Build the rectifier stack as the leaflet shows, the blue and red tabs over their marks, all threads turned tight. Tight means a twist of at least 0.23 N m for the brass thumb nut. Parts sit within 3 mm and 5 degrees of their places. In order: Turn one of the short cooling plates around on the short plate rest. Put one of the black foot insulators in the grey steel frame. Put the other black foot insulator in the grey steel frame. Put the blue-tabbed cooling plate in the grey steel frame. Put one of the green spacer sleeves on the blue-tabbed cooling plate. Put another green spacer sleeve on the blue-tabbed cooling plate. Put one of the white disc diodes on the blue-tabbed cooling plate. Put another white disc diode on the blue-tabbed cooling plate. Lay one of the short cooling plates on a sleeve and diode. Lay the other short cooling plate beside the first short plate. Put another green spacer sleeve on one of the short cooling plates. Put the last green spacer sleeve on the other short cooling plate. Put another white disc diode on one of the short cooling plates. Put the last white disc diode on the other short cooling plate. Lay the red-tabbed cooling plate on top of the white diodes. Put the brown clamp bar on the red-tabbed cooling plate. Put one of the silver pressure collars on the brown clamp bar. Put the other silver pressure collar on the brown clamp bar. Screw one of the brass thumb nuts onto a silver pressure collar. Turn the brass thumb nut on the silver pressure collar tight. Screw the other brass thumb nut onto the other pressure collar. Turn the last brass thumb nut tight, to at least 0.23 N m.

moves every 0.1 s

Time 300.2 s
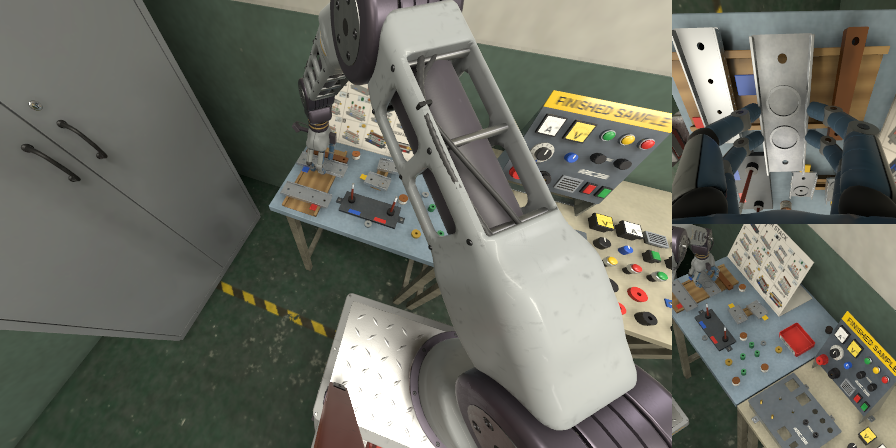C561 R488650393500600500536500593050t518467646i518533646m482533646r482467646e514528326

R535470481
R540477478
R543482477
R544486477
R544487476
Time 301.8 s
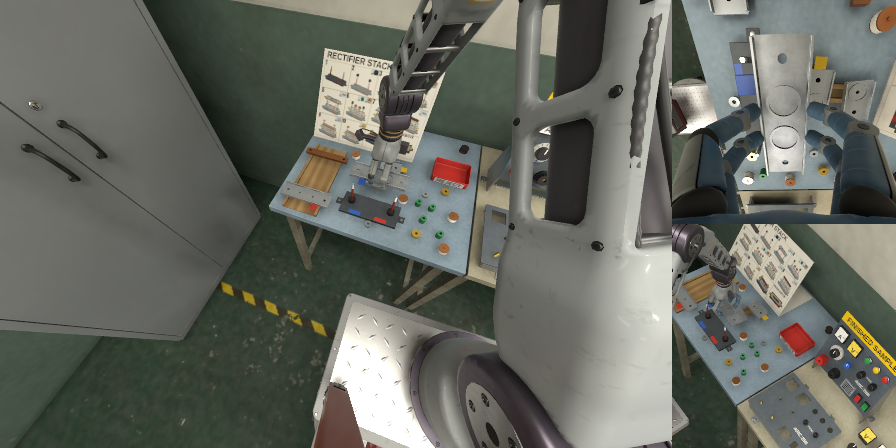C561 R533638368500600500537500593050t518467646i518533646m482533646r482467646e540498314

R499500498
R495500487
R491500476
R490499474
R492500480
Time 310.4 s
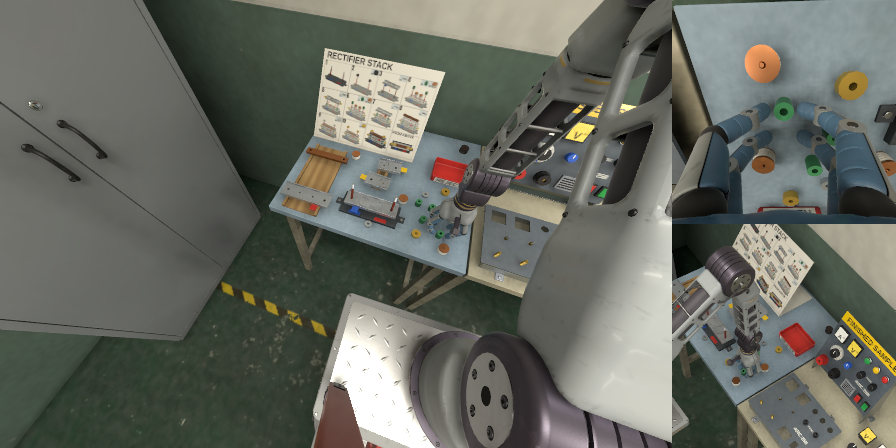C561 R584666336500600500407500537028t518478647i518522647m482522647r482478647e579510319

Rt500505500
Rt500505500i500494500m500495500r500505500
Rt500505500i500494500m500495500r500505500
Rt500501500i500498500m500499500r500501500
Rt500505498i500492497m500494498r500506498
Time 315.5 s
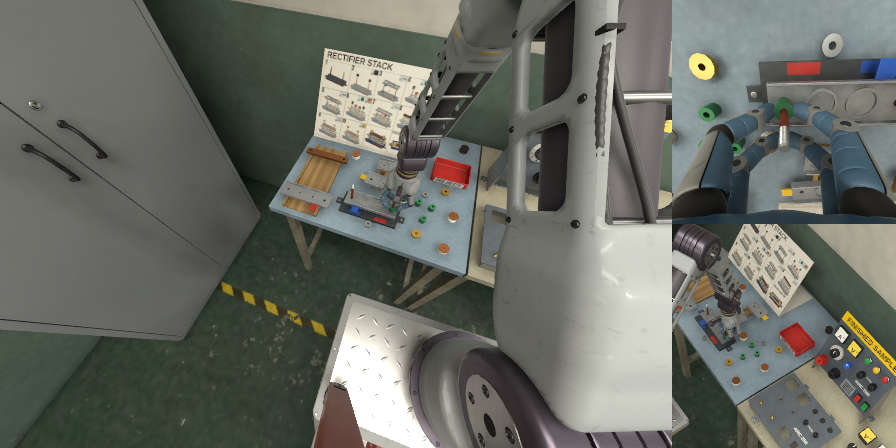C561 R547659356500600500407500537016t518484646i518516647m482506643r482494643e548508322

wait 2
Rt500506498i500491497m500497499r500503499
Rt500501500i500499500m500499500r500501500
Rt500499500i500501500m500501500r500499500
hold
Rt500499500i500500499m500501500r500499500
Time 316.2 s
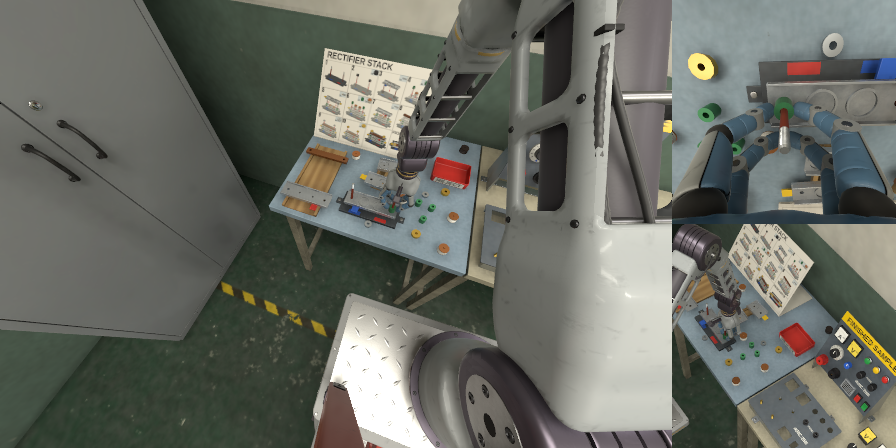C561 R547659356500600500407500537020t518483647i518518647m482507643r482493643e548508322

R500497500t500499500i500501500m500501500r500499500
R500484500t500495499i500505499m500505500r500495500
R500470500500502500500t500494500i500505500m500511502r500489502
R501458500500505500500t500496500m500512503r500488503
R505456502500508500500m500510503r500490503
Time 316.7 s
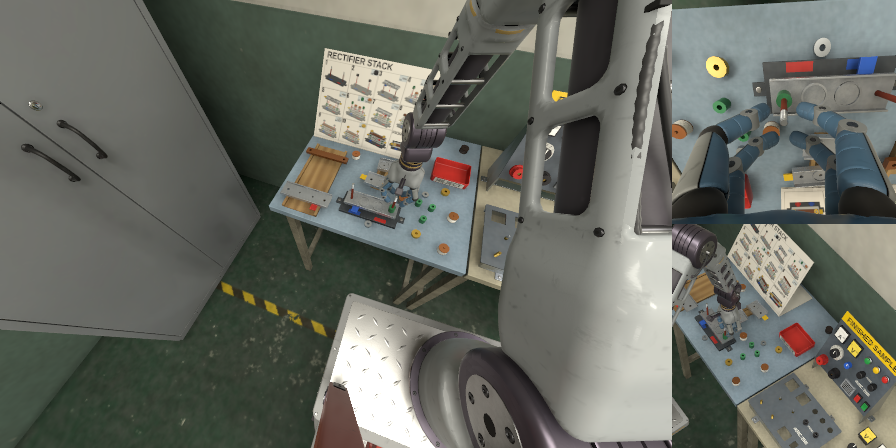C561 R547648356500600500408500540029t518477647i518522647m482516645r482484645e549499316

R519472507500510500500m500506502
R533494511500512500500r500497501
R540515514499512500500
R538525513500512500500m500501500
R535529512500511500500r500499500
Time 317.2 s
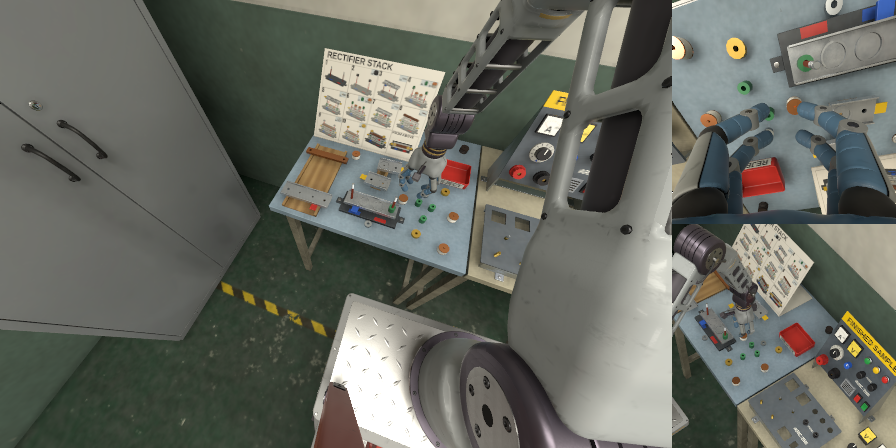C561 R563646361500600500419500558030t518477647i518523647m482522646r482478646e559500316

R531526510500509500500
R525523508500507499500
R518518506501504499500
R509510503501502500500
hold
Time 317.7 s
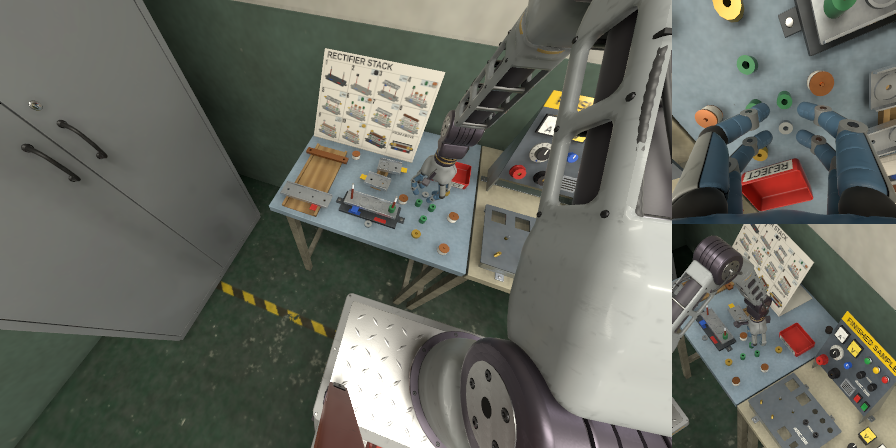C561 R574657365500600500425500567030t518477647i518523647m482522646r482478646e567510322

hold
hold
R492499492500498500500
R486499485500497500500
R485499484500497499500
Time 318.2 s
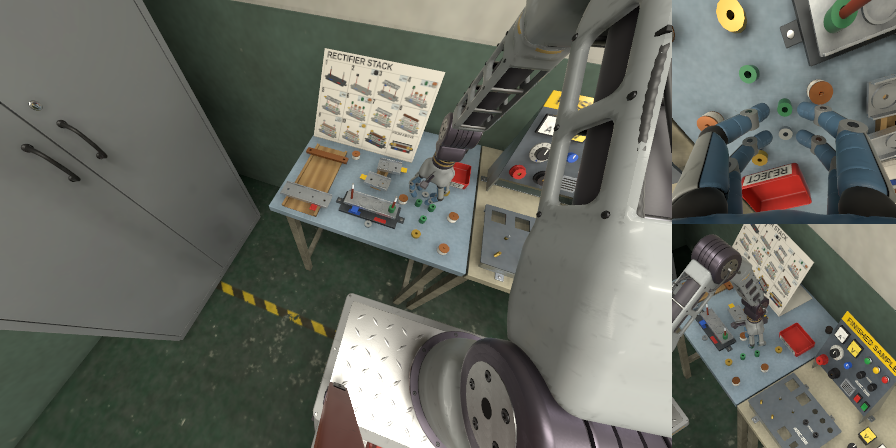C561 R571656362500600500424500565030t518477647i518523647m482522646r482478646e565508322

R489499488
R493499494500499500500
hold
R500500500
hold
R500502500
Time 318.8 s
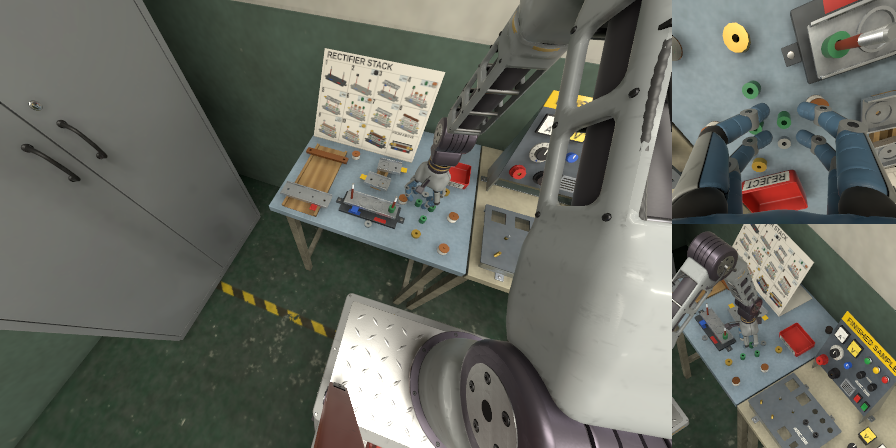C561 R568656359500600500423500564030t518477647i518523647m482522646r482478646e563507321

R500513500
R500523500
R500524500
R500517499
R500509500
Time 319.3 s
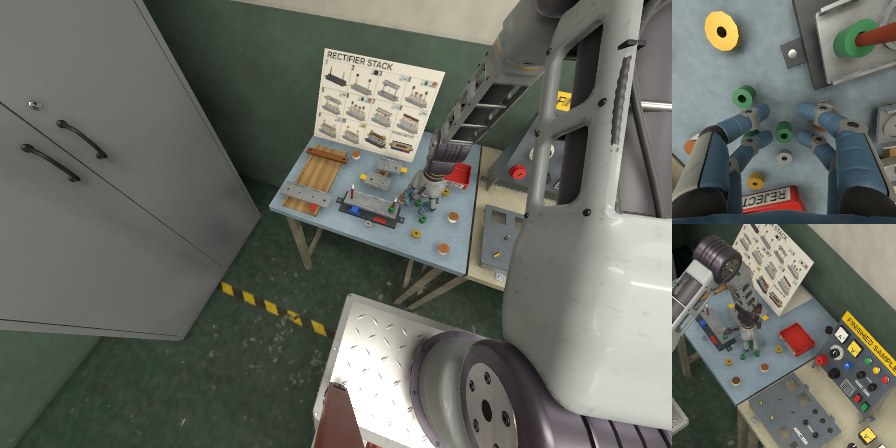C561 R568665359500600500423500564030t518477647i518523647m482522646r482478646e564514325

hold
hold
hold
Rt500504500i500496500m500497500r500503500
Rt500505500i500495500m500496500r500505500
Rt500505500i500495500m500496500
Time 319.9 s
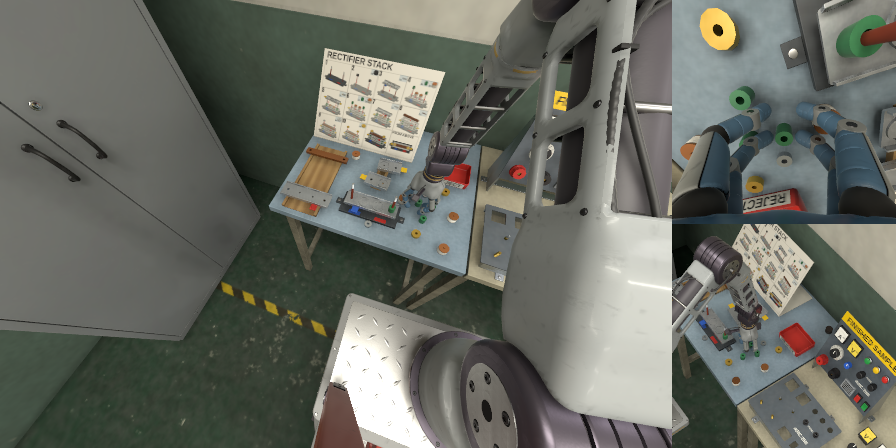C561 R568666359500600500423500564025t518480647i518520647m482520646r482480646e564514326

Rt500505500i500494500m500496500r500505500
Rt500505500i500495500m500496500r500505500
Rt500504500i500495500m500496500r500505500
Rt500501499i500498499m500498499r500502499
Rt500504498i500494497m500493497r500507497
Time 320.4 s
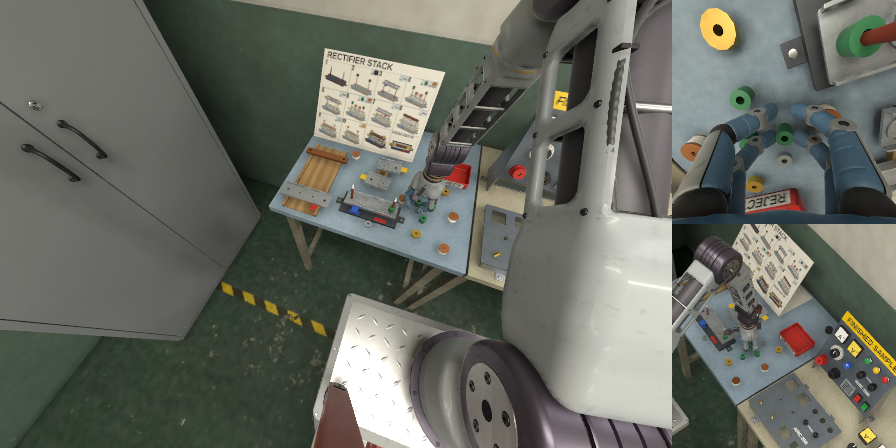C561 R568666359500600500423500564012t518486647i518514647m482517647r482484647e564514326

R500494500500499500500t500507497i500489495m500487495r500513495
R500482500500498500500t500509496i500487494m500484494r500516493
R497468500500497500500t500507497m500484494
R492458500500496500500
R483454500499495500500t500497501i500503502m500494498r500506498
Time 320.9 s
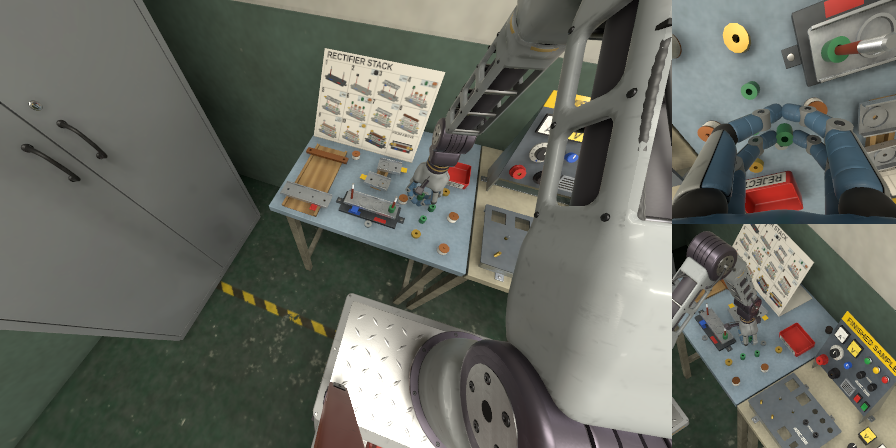C561 R567654359500600501420500561000t518492644i518505642m482516646r482485646e562505320

R472456500499494500500t500495502i500506503m500496499r500503499
R461464501500493500500
R453474502500493500500t500499500i500501500m500493498r500507498
R448483502499492500500t500505498i500493497m500487495r500513495
R446489501499492501500t500508497i500489495m500484494r500517494
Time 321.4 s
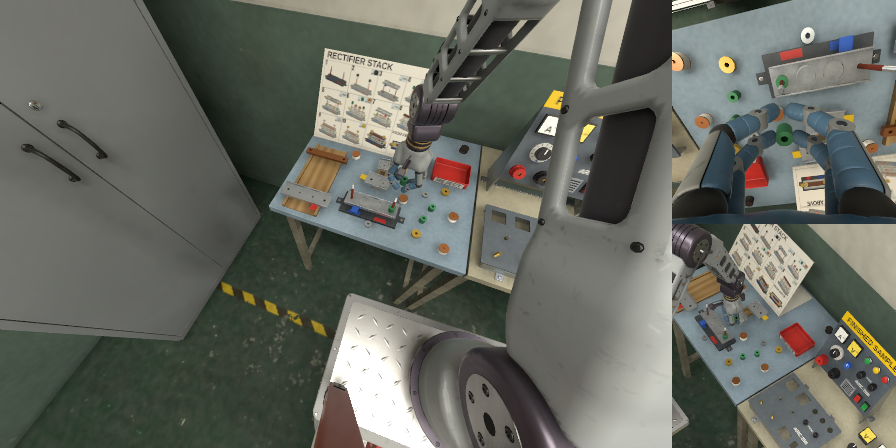C561 R546637359501600500413501550003t518489645i518508644m482516646r482484646e548493310

R445492501500493501500i500491496
R445494502500493500500r500516494
R447496502500494500500t500497501i500504502m500494498r500506498
R453500501500495501500t500496502i500506503m500496499r500503499
R463504501500496501500i500506502m500496499
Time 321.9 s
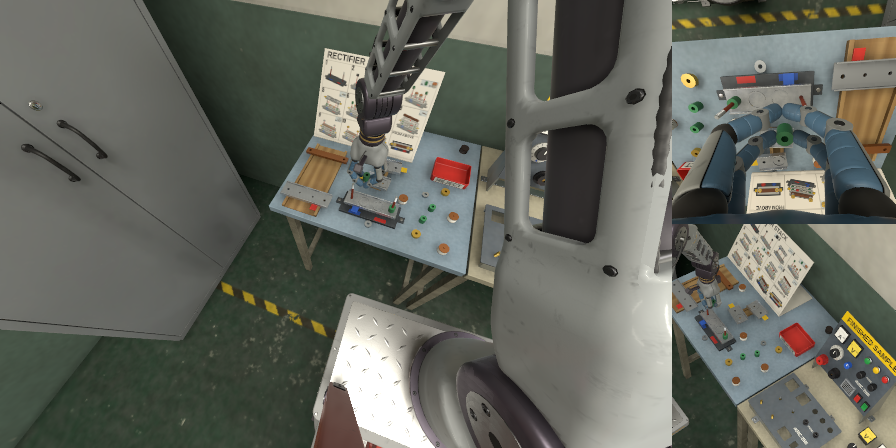C561 R518634360501600500408500540001t518490645i518507644m482517646r482484646e532493308

R475508500t500499500i500501500m500494498r500506498
R486508500t500504498i500494497m500488495r500513495
R495504500500499501500t500507497i500490496m500485494r500516494
Rt500506497i500491496m500484494r500516493
R500500500500500500500
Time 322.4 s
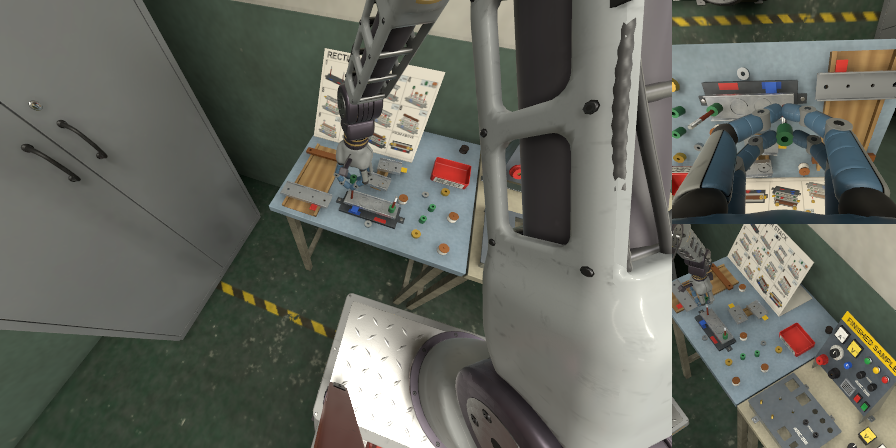C561 R511637360500600500407500537000t518492644i518505643m482516646r482485646e527496309

Rt500497501i500503501m500494498r500506498
Rt500495502i500506502m500496499r500503499
Rt500496502m500496499
R501501500t500499500i500502501m500493498r500507498
R501503500t500505498i500493497m500487495r500513495
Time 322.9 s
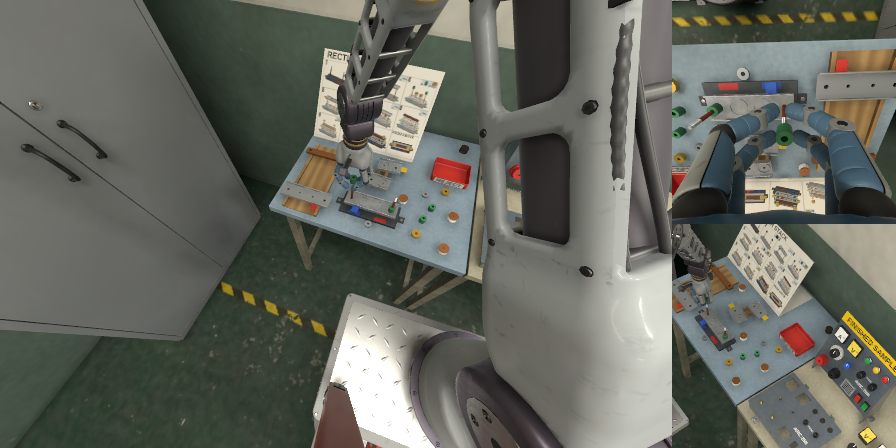C561 R511637360500600500407500537006t518488645i518510644m482517646r482484646e527496309

R501505500t500508496i500489495m500484493r500517493
R500506500i500491496
R500506500r500516494
R500506500t500497501i500504502m500494498r500507498
R500506500t500495502i500506503m500497499r500504499
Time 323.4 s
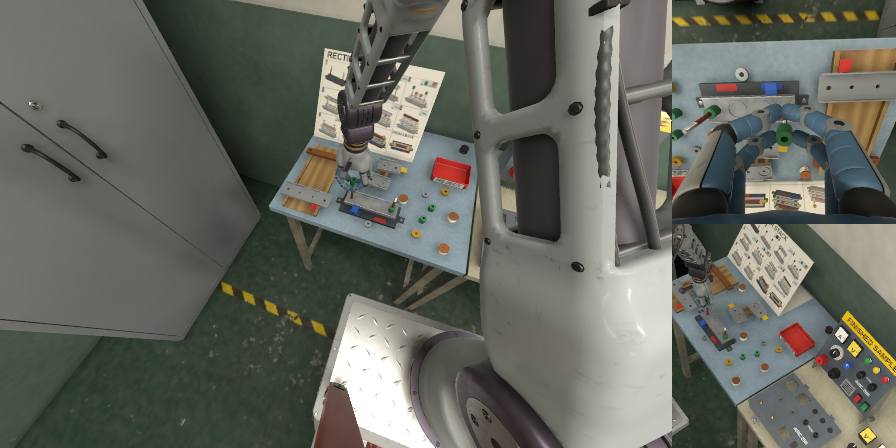C561 R511640360500600500407500537000t518492643i518505643m482516646r482484646e527498311

R500505500t500496502
R500505500t500500501i500501500m500494498r500507497
R500505500t500505498i500493497m500487496r500513495
R500506500t500508497i500489495m500484494r500516493
R500506500i500491496
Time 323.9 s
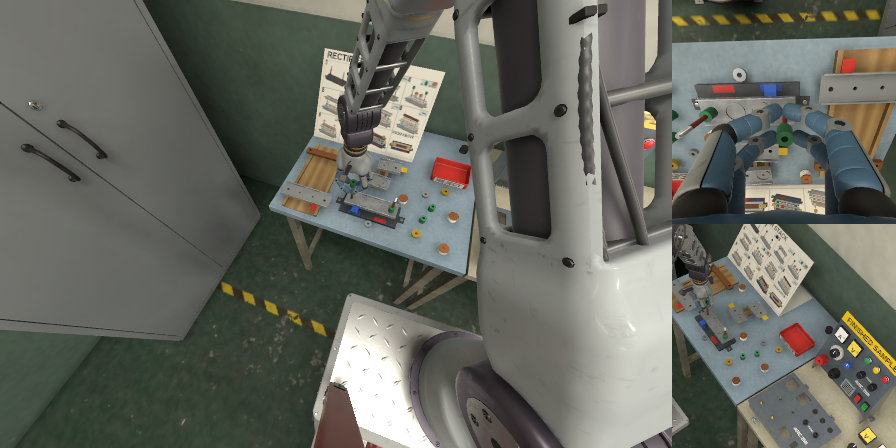C561 R511643360500600500407500537000t518492644i518505643m482516646r482485646e526500313

R500506500t500504498i500494497
R500505500t500497501i500503501m500494498r500506498
R500505500t500495501i500506502m500496499r500503499
R500505500
R500504500t500499500i500502501m500493498r500507498
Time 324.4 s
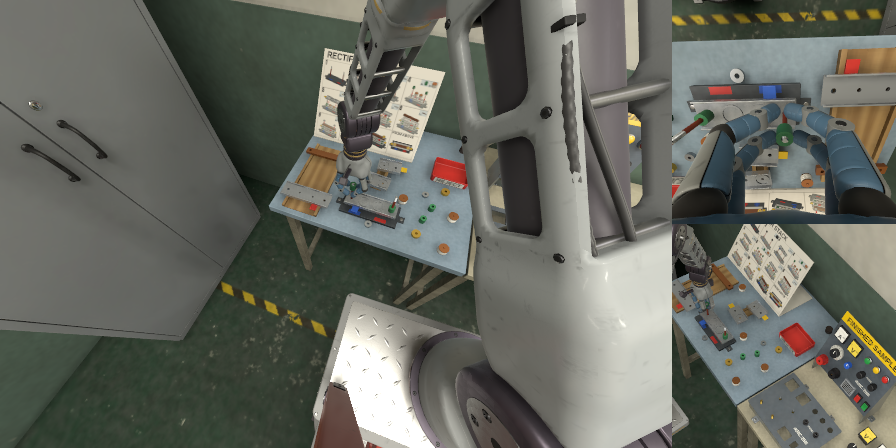C561 R511646360500600500407500537005t518488645i518509644m482517646r482484646e526502314

Rt500506498i500494497m500487495r500513495
Rt500508497i500489495m500484493r500516493
Ri500491496m500484494r500516494
hold
R500506500t500497502i500504503m500495499r500505499
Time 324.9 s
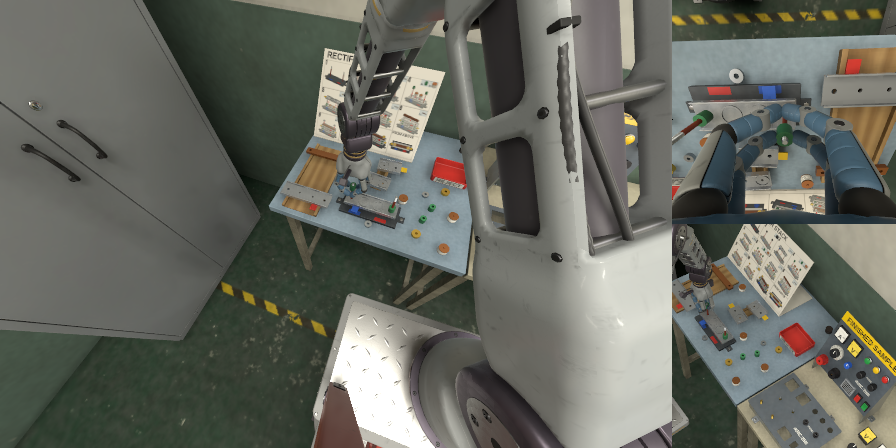C561 R511646360500600500407500537000t518492643i518505642m482516646r482485646e526502314

R500516500t500496502i500506503m500497499r500504499
R500523500t500496502r500504499
R500524500t500501499i500498498m500490496r500510496
R500521500t500507497i500490495m500484494r500516494
R500516500m500484494r500516493
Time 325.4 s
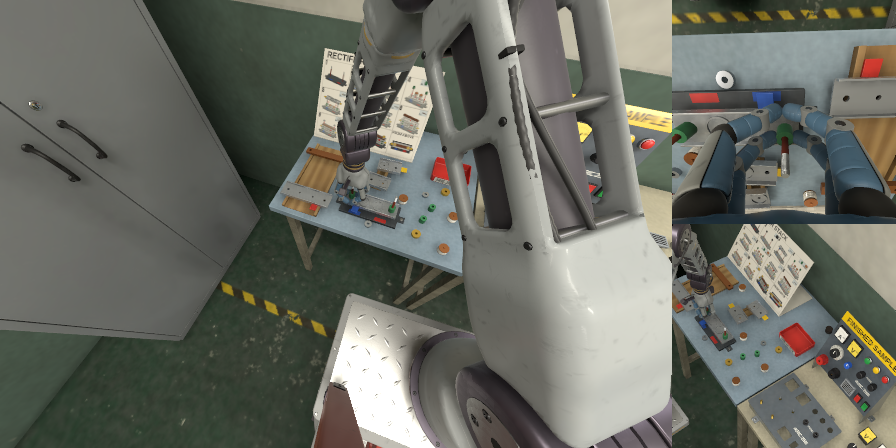C561 R511657360500600500407500537000t518492644i518505642m482516646r482485646e524509320

R500509500m500484494
Rt500501500i500499500m500488496r500511496
Rt500496502i500506503m500496499r500503499
hold
hold
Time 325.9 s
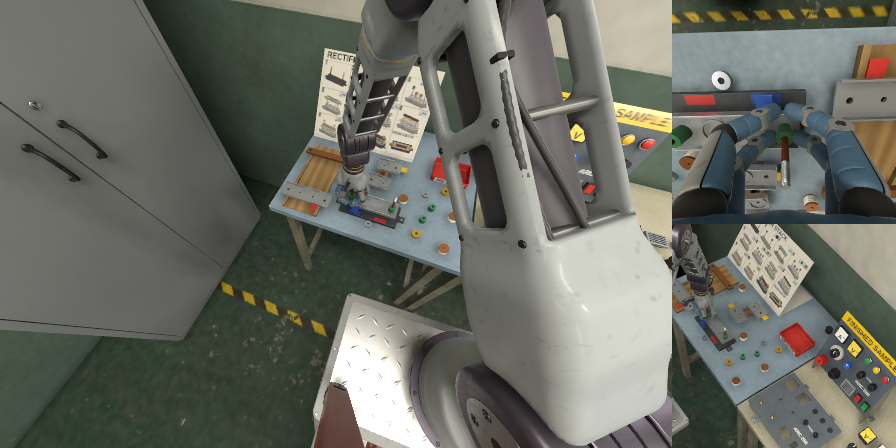C561 R511659360500600500407500537004t518489645i518509645m482517646r482484646e524511321

Rt500497500i500504501m500497499r500503499
Rt500494501i500506501m500501500r500500499
Rt500491501i500511501m500504500r500495500
Rt500491501i500511501m500505500r500494500
Rm500505501r500494501
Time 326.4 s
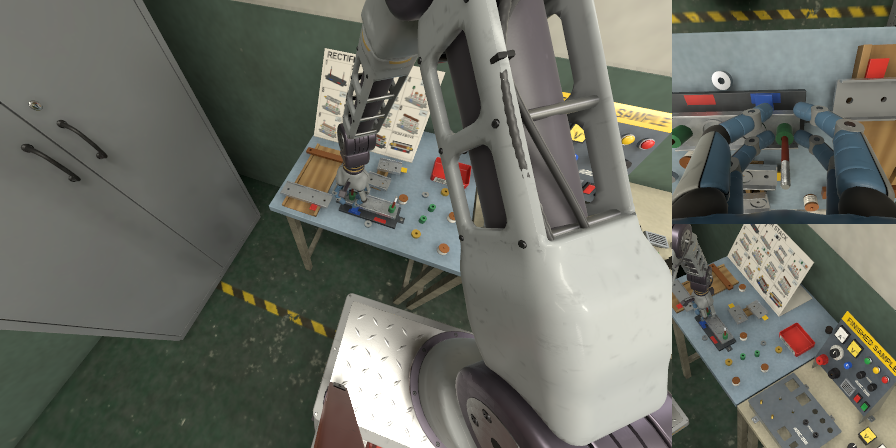C561 R511659360500600500407500537025t518479647i518520646m482520646r482479646e524511321

R500497500500499500500m500503500
R500484500r500499500
R501469500
R502458500500499500500
R506455501500497500500
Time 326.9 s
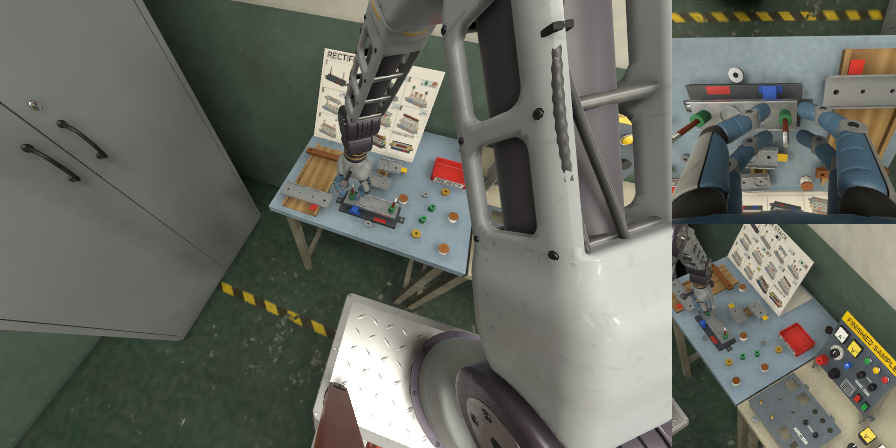C561 R512645360500600500406500535029t518478647i518523647m482523646r482478646e526503315

R520463502500495500500
R536476504500494500500
R545493506500494500500
R548505506500494500500
R550512506499493499500
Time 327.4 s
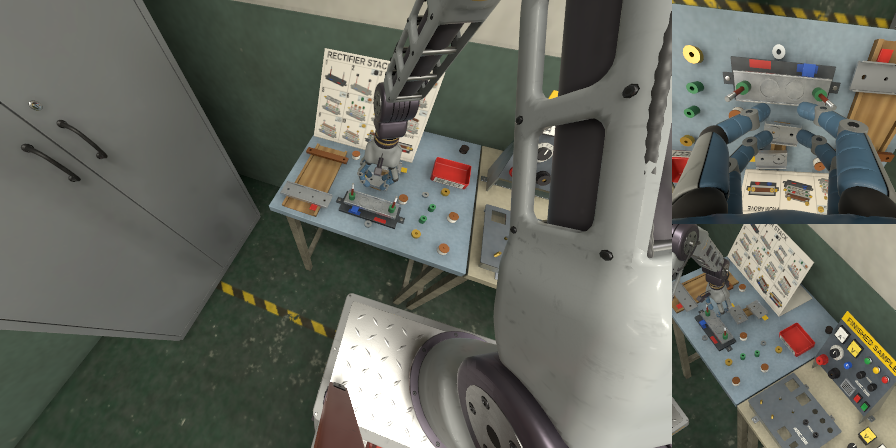C561 R532638363499600500403499525029t518478647i518523647m482523646r482478646e538495311

R550512506499493499500
R548514506500494500500
R546518506500494500500
R538524505501495499500
R527530503500496499500
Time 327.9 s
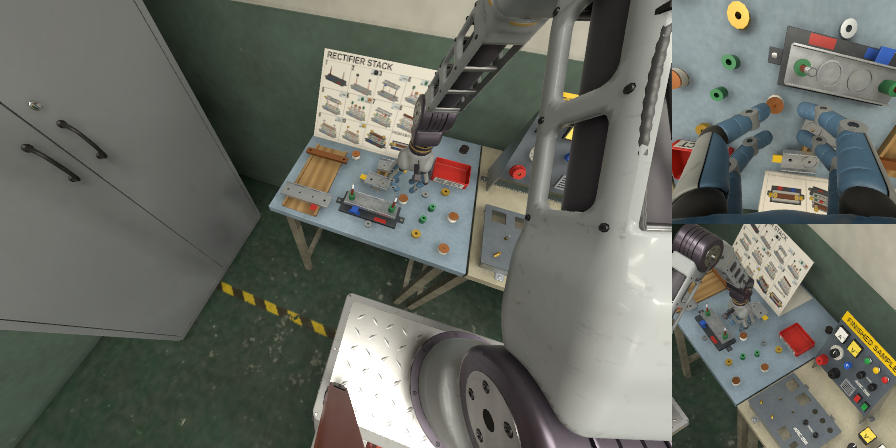C561 R555648366500600500401500514029t518478647i518523647m482523646r482478646e553502318

R515529502500497500500
R507524502500498500500
R502514500
hold
hold
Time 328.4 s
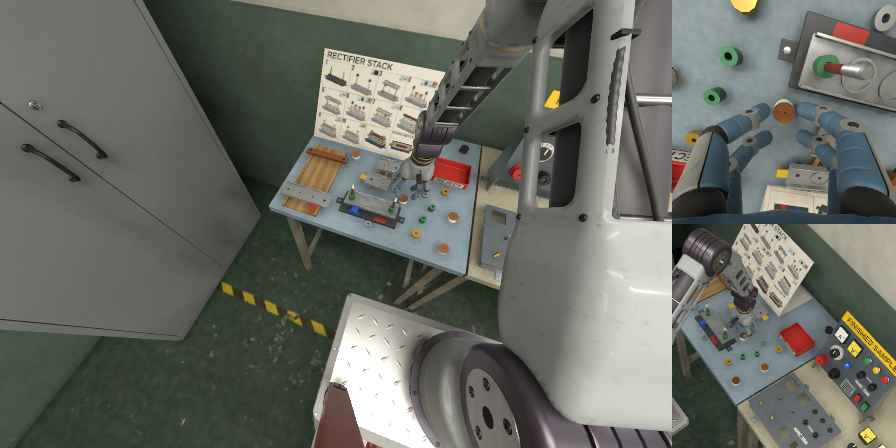C561 R558657366500600500401500512029t518478647i518523647m482523646r482478646e556510324

hold
R500511500
R500522500
R500524500
R500516500
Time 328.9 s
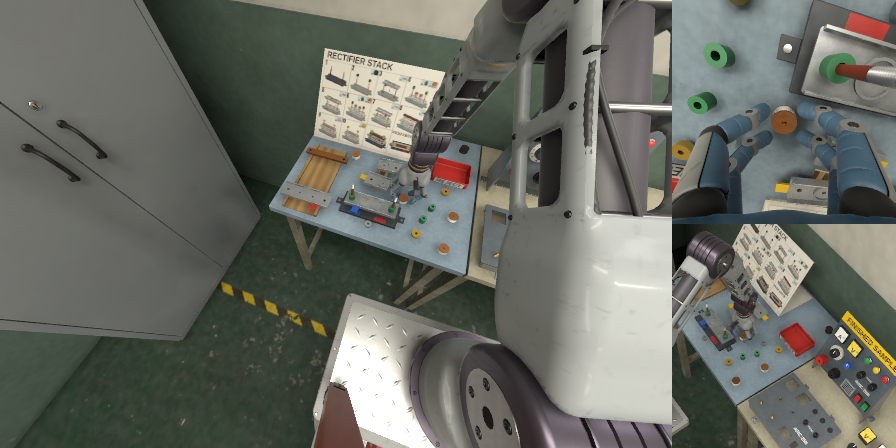C561 R558664366500600500401500512029t518478647i518523647m482523646r482478646e556515327

R500508501
R500503500
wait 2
Rt500502500i500498500m500499500r500501500
Rt500505500i500495500m500495500r500505500
Rt500508500i500492500m500492500r500508500
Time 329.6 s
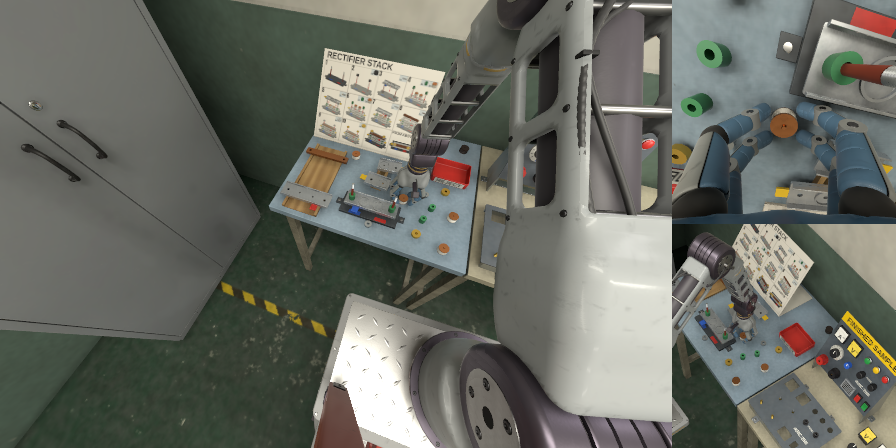C561 R558666366500600500401500512026t518480647i518521647m482522646r482479646e556516328

Rt500505500i500490500m500490500r500510500
Rt500505500i500495500m500496500r500504500
Rt500504500i500495500m500495500r500505500
Rt500503499i500496498m500496498r500504498
Rt500507496i500488495m500489495r500512495
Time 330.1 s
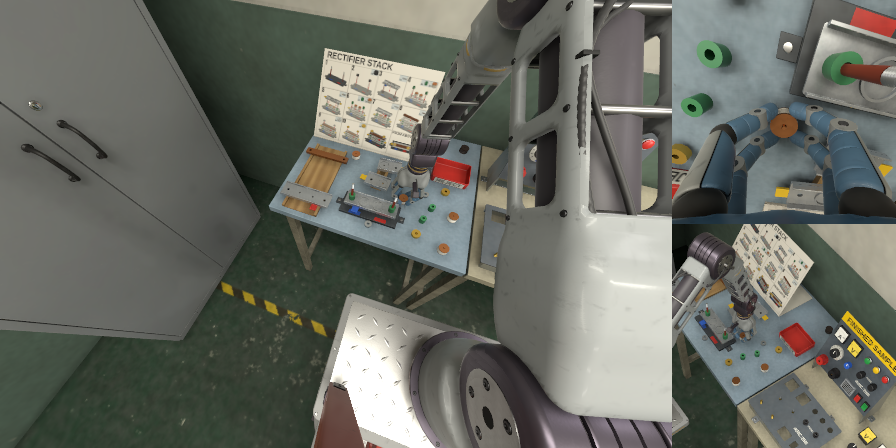C561 R558666366500600500401500512011t518487647i518513647m482513647r482487647e556516328

Rt500512494i500482491m500483491r500518491
Rt500507497i500489495m500490496r500511495
R500498500t500507498i500490496m500490497r500510496
R500488500m500491497
R500475500
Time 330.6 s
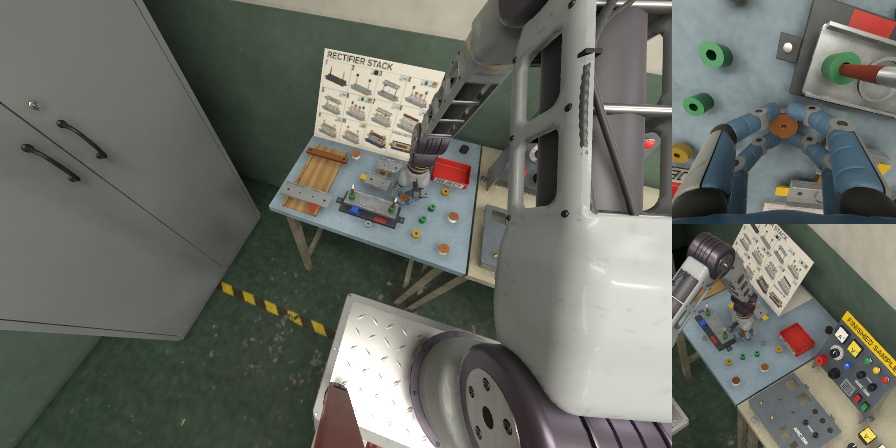C561 R558664366500600500401500512006t519489646i518511645m482510645r482489645e556515327

R499461500501502500500
R496453499500505500500t499507497i500488495m500490496r500511496
R483454493500508500500t499509496i500486494m500488495r500513495
R470460487500510500500t499510495i500485493m500486494r500515494
R460467482500510500500t499511495i500484493r500516493
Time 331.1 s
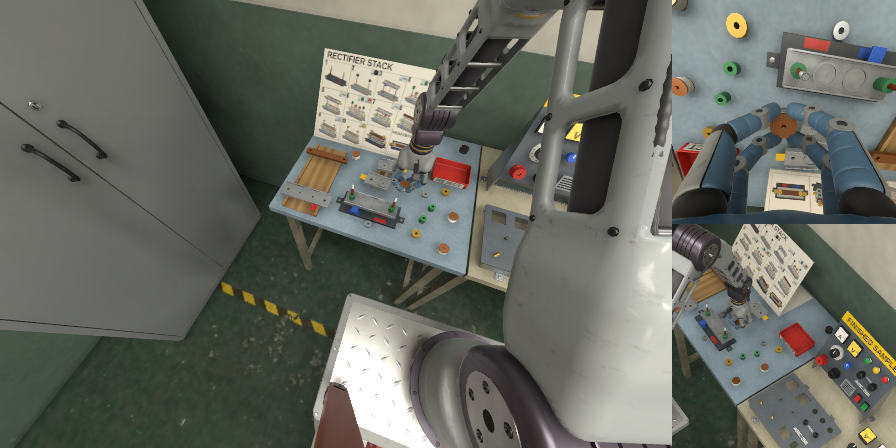C561 R551642363500600501402500522005t519489645i518510645m482510645r482490645e551498315

R458475482499510500500m500486493
R463496484499509500500
R472518488500508500500
R485535493500505500500
R495539498
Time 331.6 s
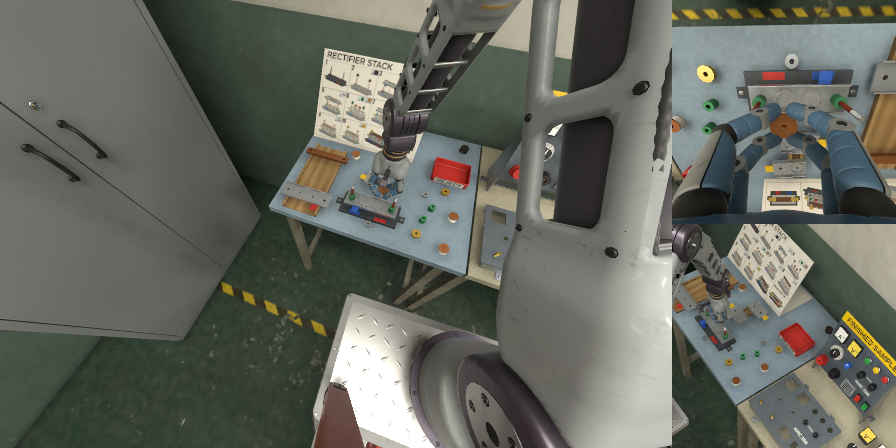C561 R535644356501600501407501536005t519490645i518510645m482510645r482490645e540497313

R500534500500501501500
R500524500
R500512500
hold
hold
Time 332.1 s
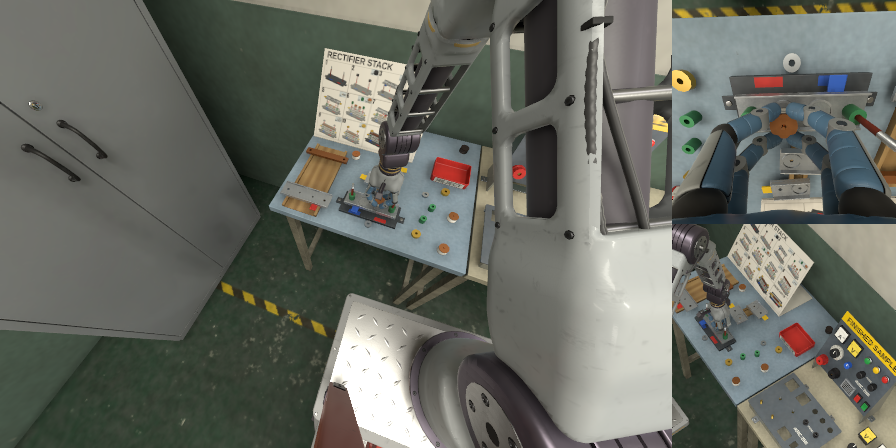C561 R535655356500600501407500537005t519490645i518510645m482510645r482490645e540505320

hold
R500502500
R500505500
R500506499
R500505499
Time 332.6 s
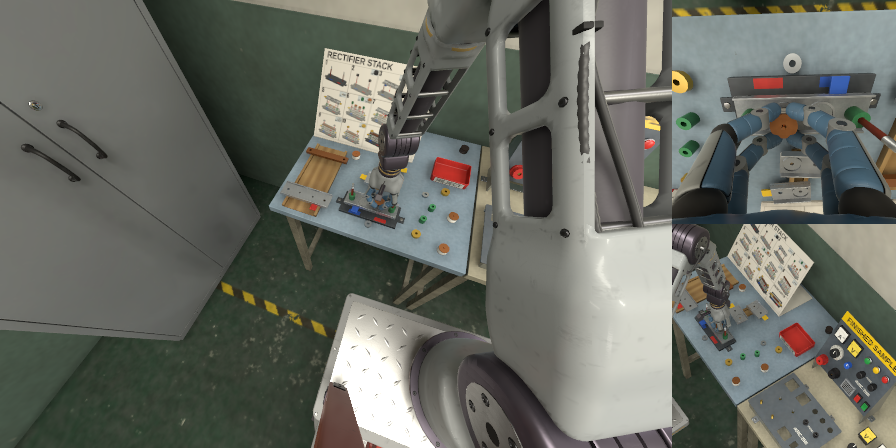C561 R535656356500600500407500537005t519490645i518510645m482510645r482490645e540506320

R500505500
R500505501
R500504500
R500504500
R500505500
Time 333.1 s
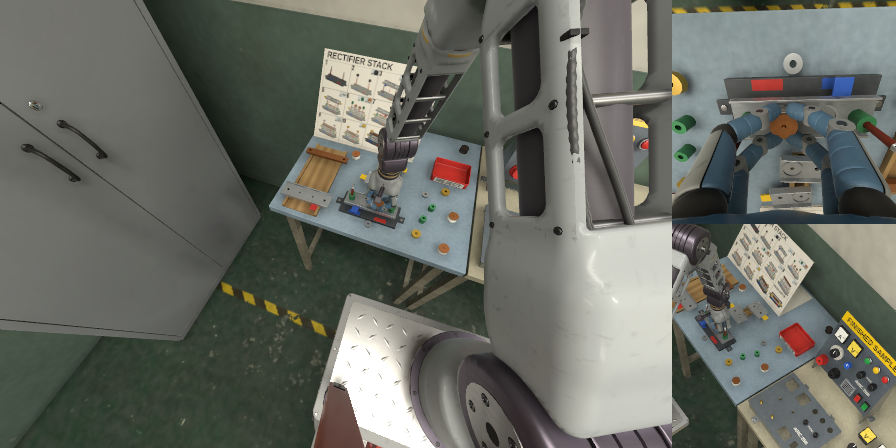C561 R535659356500600501407500537005t519490645i518510645m482510645r482490645e539508322

hold
R500499500
hold
Ri501484493m501486494r501515493
hold
R500500500
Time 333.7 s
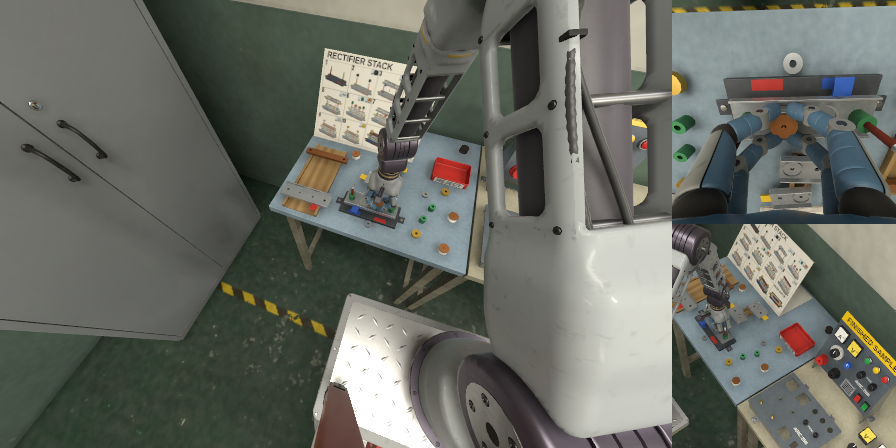C561 R535659356500600500407500537004t519490645i518510645m482510645r482490645e539508322

hold
Rt499507497i501489495m501490496r501511495
Rt500502499i500497499m500497499r500503499
Rt500499500i500501500m500501500r500499500
hold
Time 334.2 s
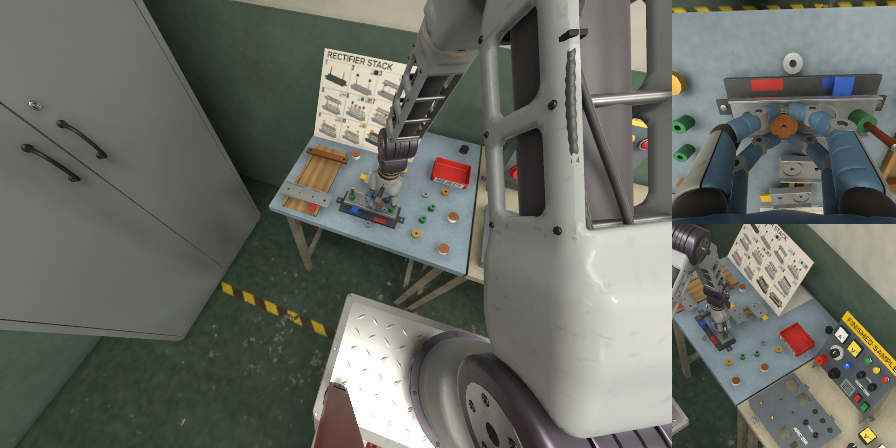C561 R535659356500600501407500537007t519489645i518512646m482511645r482489646e539508322

R500500500499499500500t500499500m500501500r500499500
Rt500499500i500501500
Rt500497500i500503500m500503500r500497500
Rt499491500i500509500m500509500r500491500
R500496500t499488500i500511500m500512500r500488500
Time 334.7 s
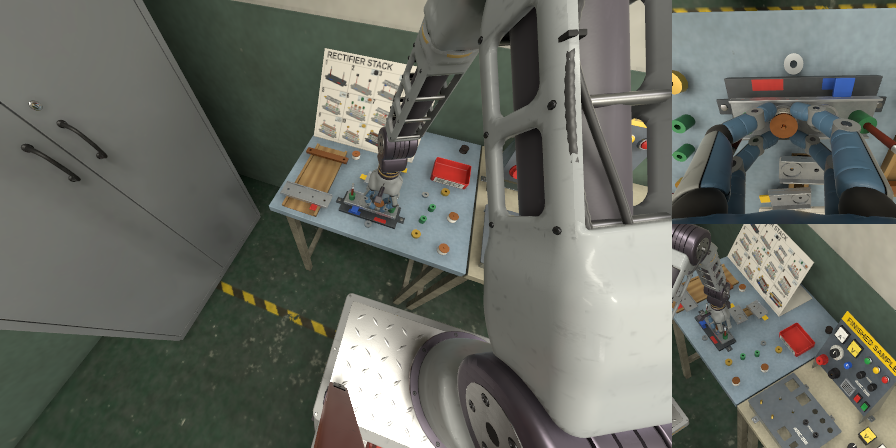C561 R535659356500600500407500536018t519483646i518517646m482516645r482483646e539508322

R500482500t499492501i500510501m500510501r500490501
R501467499501501500500t500497501i500504501m500504501r500496501
R502456498
R507453495
R518462486
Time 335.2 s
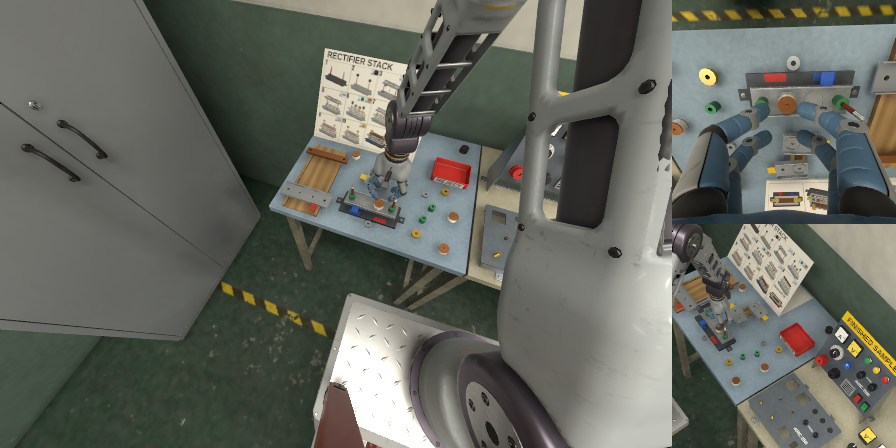C561 R537640354500600501407500537030t519477647i518523647m482523646r482477647e541495311

R530477477499500500500
R538494471
R540505469
R541510469
R541510469
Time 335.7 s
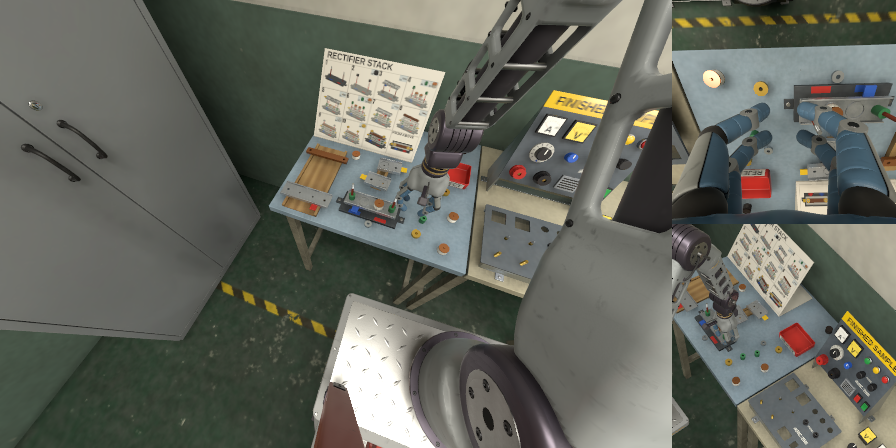C561 R557639339500600500407499537030t519477647i518523647m482523646r482477647e554488304

R541509468
R541510468
R541512469
R538516470
R531522475
